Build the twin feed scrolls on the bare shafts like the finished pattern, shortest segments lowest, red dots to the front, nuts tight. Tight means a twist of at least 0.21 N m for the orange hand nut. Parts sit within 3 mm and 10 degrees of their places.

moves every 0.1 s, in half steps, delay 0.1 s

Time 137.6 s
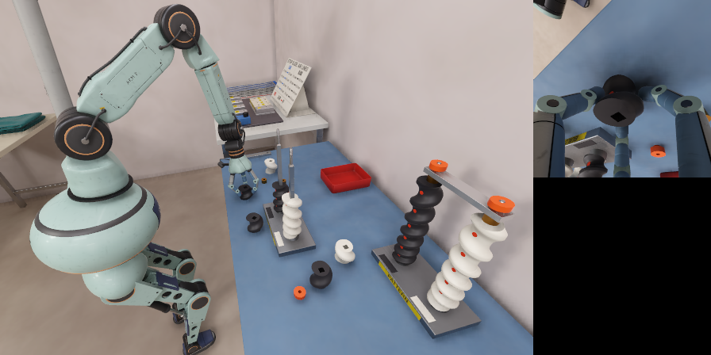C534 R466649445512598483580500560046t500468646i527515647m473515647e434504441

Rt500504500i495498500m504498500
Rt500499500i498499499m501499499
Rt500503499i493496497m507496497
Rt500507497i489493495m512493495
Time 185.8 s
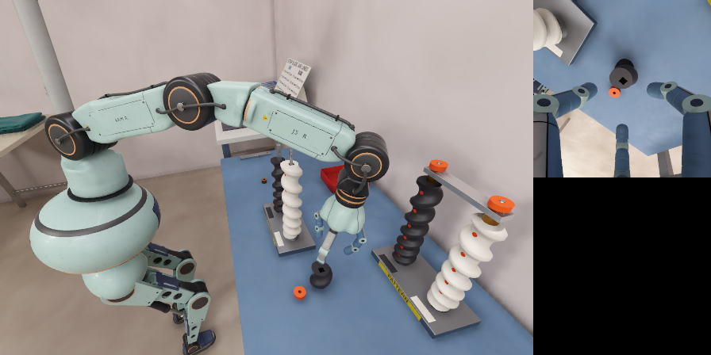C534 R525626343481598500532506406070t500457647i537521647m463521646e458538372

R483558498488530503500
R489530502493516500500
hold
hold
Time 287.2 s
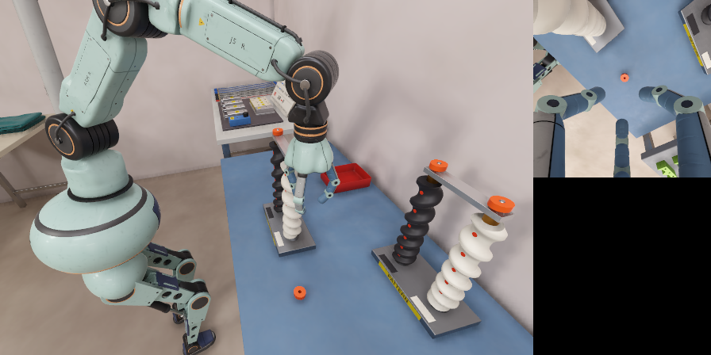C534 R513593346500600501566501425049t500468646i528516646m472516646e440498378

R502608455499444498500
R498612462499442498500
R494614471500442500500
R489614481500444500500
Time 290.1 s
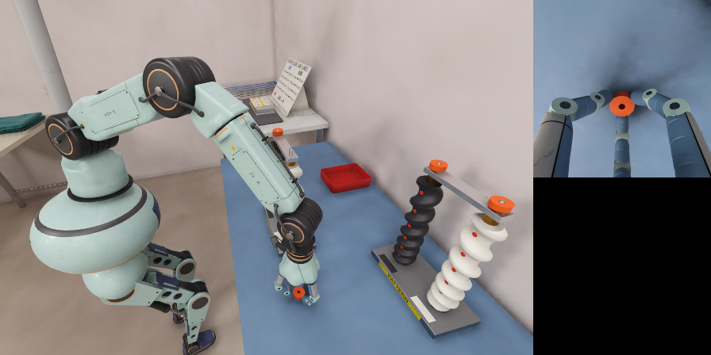C534 R506652335500600500599500514028t500478647i518510647m480511646e453527367

R500488500t500507497i490495495m509495496
R499476503500498500500
R500458507500490500500
R501440513500478500500
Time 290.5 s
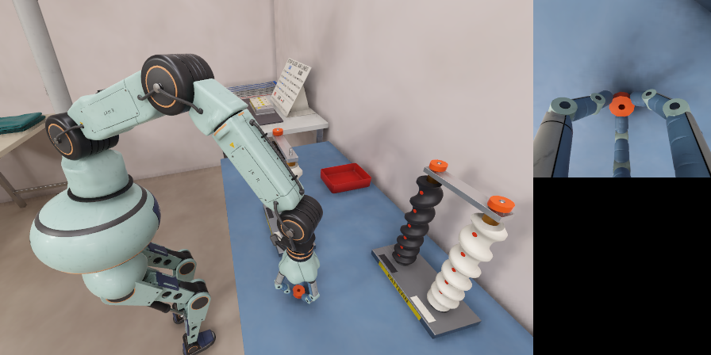C534 R506649335500600500599500515026t500479646i517510646m481510646e452523368

R500426521500464500500
R499416531500450500500
R498410536501440502500
R499406538501434502500t500508497i490494495m510496496
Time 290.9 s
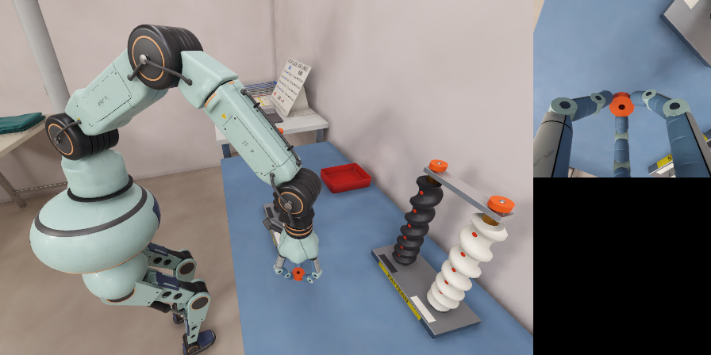C534 R506632341501600500589500545026t500479646i517510646m481510646e447509374

R497404539501432502500
R494402538501432502500
R493404536501432502500t500507497
R493406536501432502500
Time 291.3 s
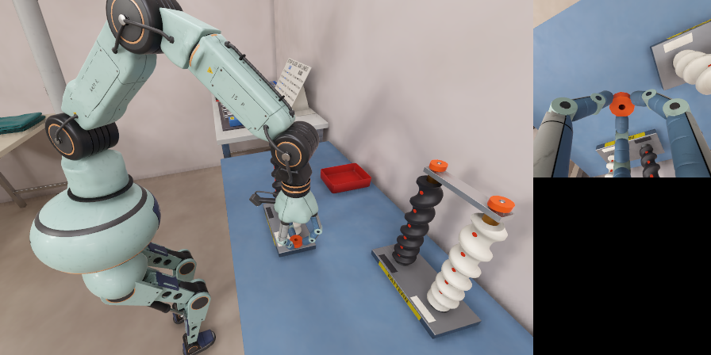C534 R506611349501600500556500583026t500479646i517510646m481511646e439496381

R492406537501432502500
R490406538501432502500
R491406540501432502500
R492406542501432502500
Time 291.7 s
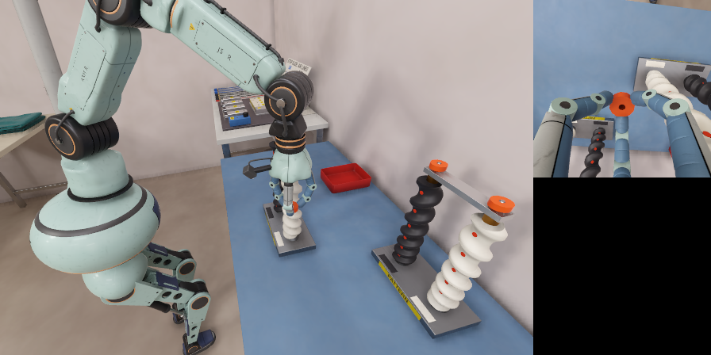C534 R504590357500600500508500600026t500479646i517510646m481511646e430486387

R490408543501432502500
R489410548500432500500
R490420554500432500500
R492430562501432502500
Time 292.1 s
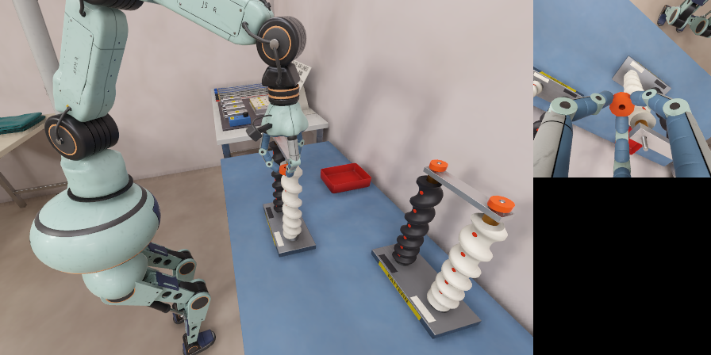C534 R502570368501600500457501590026t500479646i517510646m481511646e421479393

R498452568501436502500
R501476569501442502500
R502498559501452502500
R504510542501466502500
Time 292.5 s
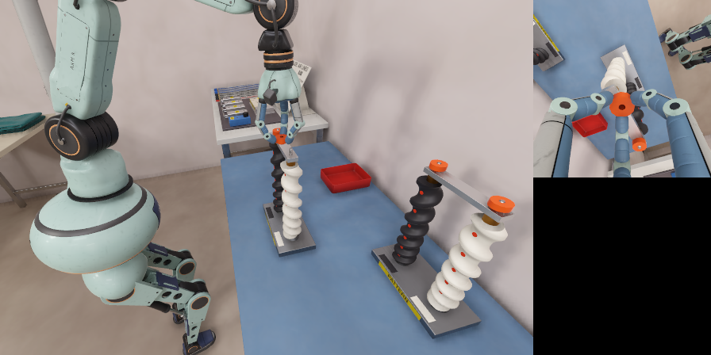C534 R501561382500600500421500561026t500479646i517510646m481511646e418477399

R503510521502482499500
R501504506502494499500
hold
hold
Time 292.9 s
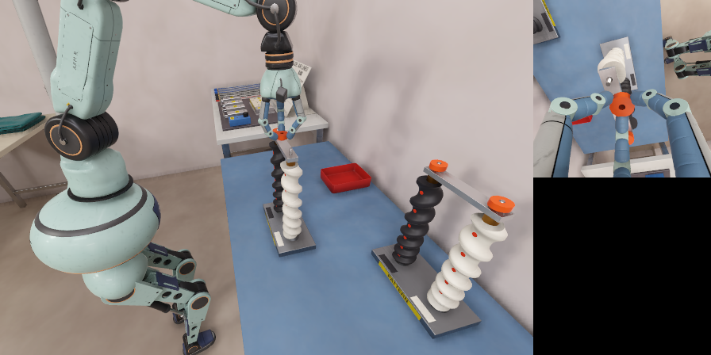C534 R502563386500600500414500552026t500479646i517510646m481511646e418477399

R508502493
R515506486
R522510482500502500500
R522514482
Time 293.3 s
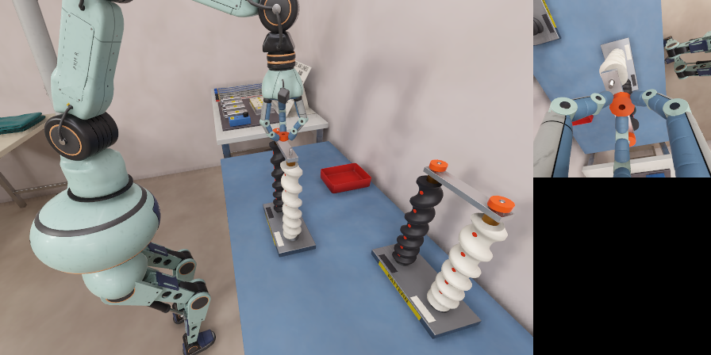C534 R504563384500600500415500552026t500479646i517510646m481511646e421479398

R515512486
R508510493
hold
R500502500
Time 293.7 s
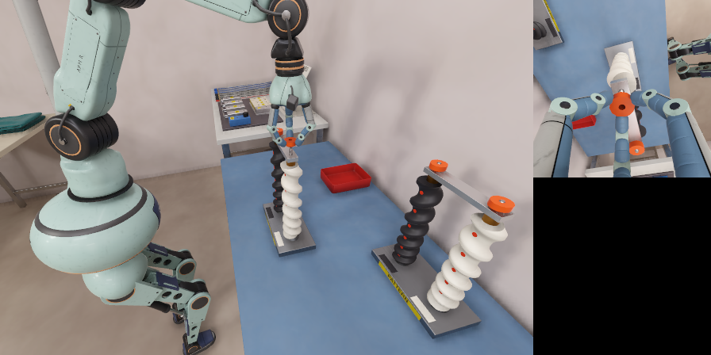C534 R507566382500600500415500552026t500479646i517510646m481511646e423480397

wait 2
R500502500
R501502502
R501504502
R500508500
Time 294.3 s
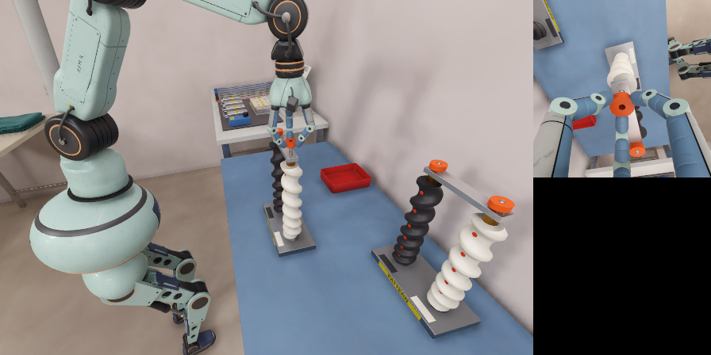C534 R507566382500600500415500552026t500479646i517510646m481511646e423481397

R500510500
R500510500
R500510500
R500510500
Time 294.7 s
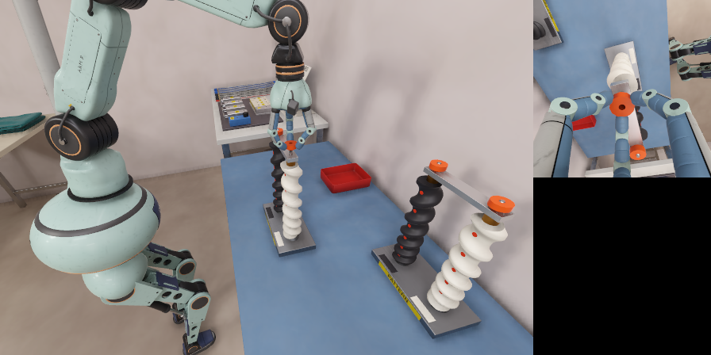C534 R507568382500600500415500552026t500479646i517510646m481511646e424481397

R500510500
R500510500
R500508500
hold
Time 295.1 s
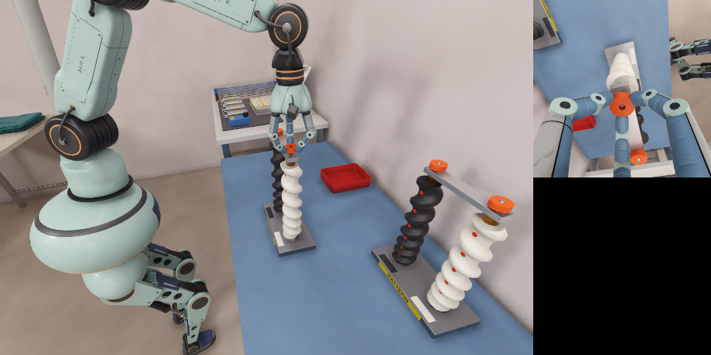C534 R507571382500600500415500552026t500479646i517510646m481511646e425481397

hold
hold
R500500500500514500500
R500500500500540500500
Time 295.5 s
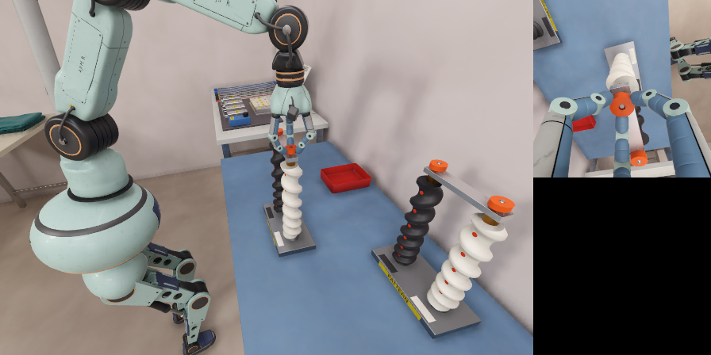C534 R507571382500600500417500556026t500479646i517510646m481511646e425481397

R499502498500568500500
R499502498498592501500
R500502500498604501500
R500504500499608498500
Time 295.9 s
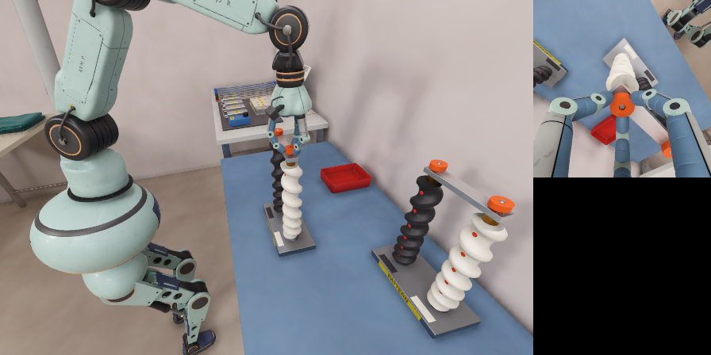C534 R507571382500600500466500594026t500479646i518510646m482511646e425481397

R499502498499610498500i488495494m510495496
R500502500500610500500
R500502500500610500500
R500502500499608498500
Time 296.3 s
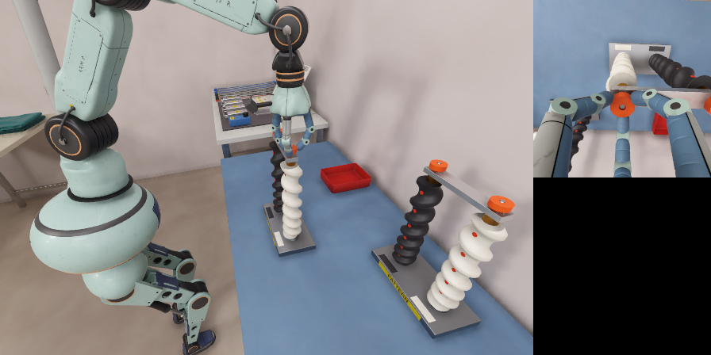C534 R507571382500600500546500589026t500479646i518510646m482512646e425481397

R500502500499610498500
R500500500500610500500
R501502497500610500500
R501502497499610498500
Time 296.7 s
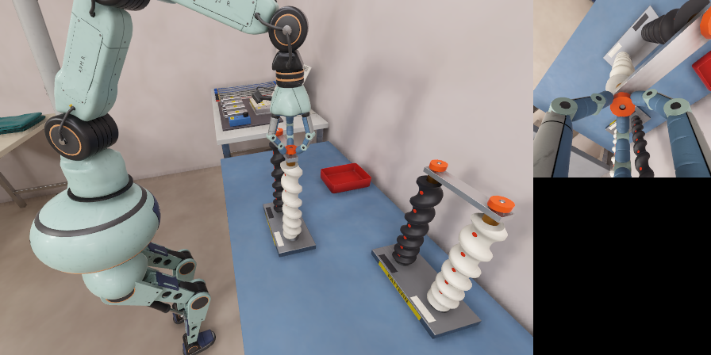C534 R507571382500600500596500526026t500479646i518510646m482512646e425481397

R500502500499610498500
R500502500500610500500i487495495m508494496
R501502497500610500500
R501502497499610498500
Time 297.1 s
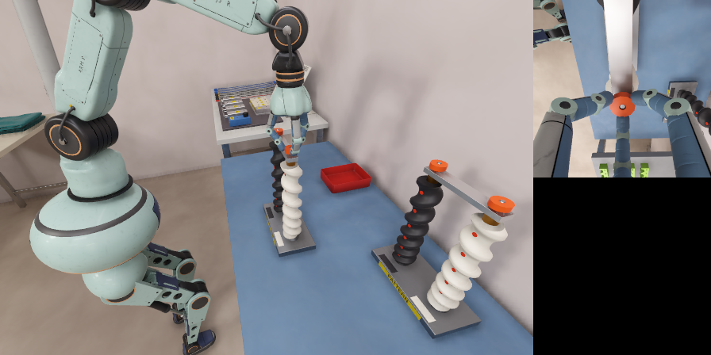C534 R507571382500600500585500447026t500479646i518510646m482511646e425481397

R499500498499610498500
R499500498499610498500
R499502498500610500500
R499502498500608500500
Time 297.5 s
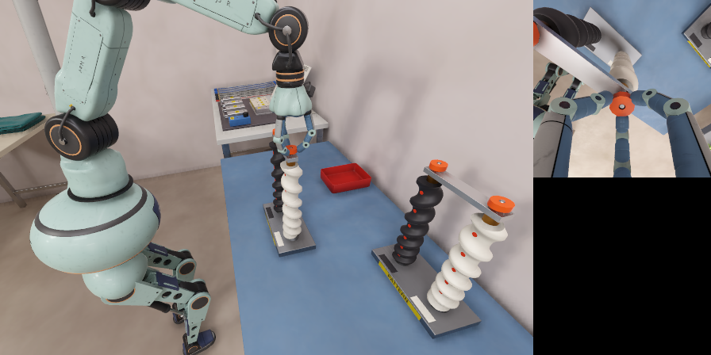C534 R507571382500600500519500402026t500479646i518510646m482511646e425481397

R499502498499610498500
R499502498499612498500
R499502498500610500500
R499500498500608500500
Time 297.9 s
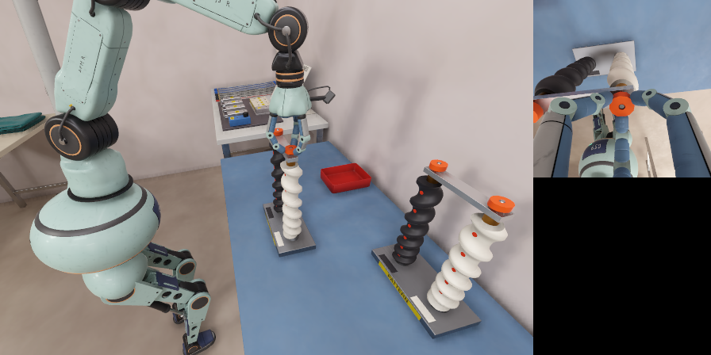C534 R507571382500600500441500419026t500478646i518510646m482510646e425481397

R499502498498610501500
R499502498497610499500
R500502500499586498500
R500502500500542500500
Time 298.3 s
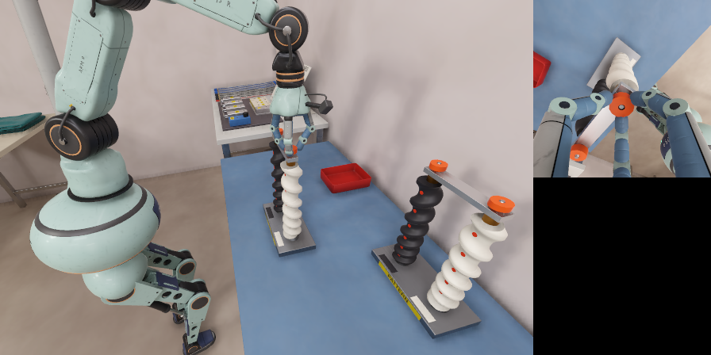C534 R507571382500600500402500482026t500478646i517510646m481510646e425481397

hold
hold
R500500500500496500500t500506497i491497496m507497497
R500502500500488500500t500502499i497499499m503499499
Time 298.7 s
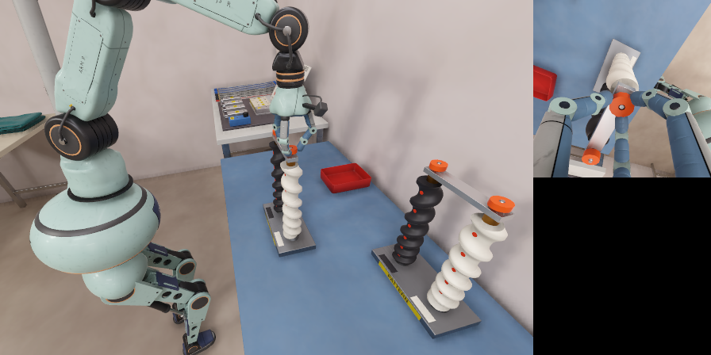C534 R507571382500600500401500486026t500479646i517510646m481510646e425481397

R500502500500450500500t500499500i501500500m499501500
R498502501500410500500t500496500i503501500m498502500
R500502500501392502500t500495500i504501500m497503500
R500500500501390502500
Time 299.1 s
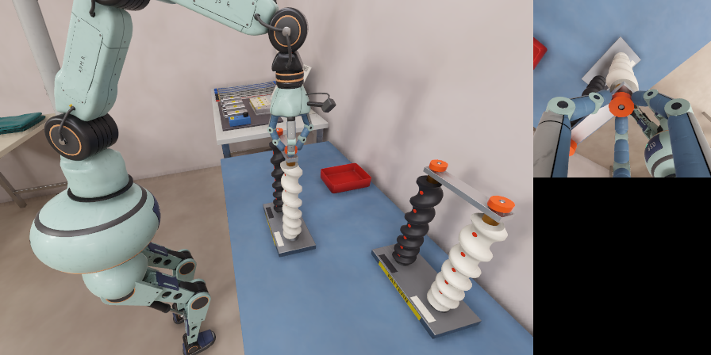C534 R507572382500600500424500435032t500475646i519512646m479512646e425481397

R500498500500392500500t500499500m499501500
R500498500500390500500i503502500m499500500
R500500500501390502500t500500501m499501500
R500502500501392502500
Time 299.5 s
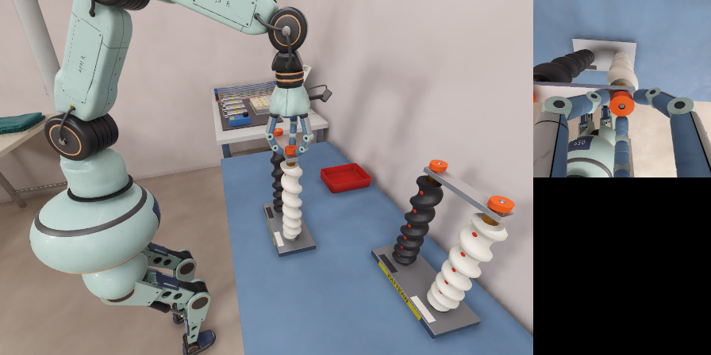C534 R507571382500600500496500400037t500474646i522513646m477513646e425481397

R500500500501392502500t500499500
R500498500501390502500t500499500i501500500
R500500500501390502500
R500502500501388502500
